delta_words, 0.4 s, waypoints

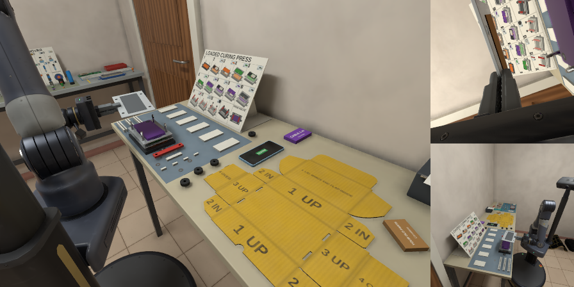R -375 283 774, 87 0 49, -7 99 12, 3. Base. Camera 445, -4 51 86, 100 7 0

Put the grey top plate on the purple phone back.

R right 7 down 12 near 7 tipnear 6 ccw 7 tipright 4 close 3 B500500500
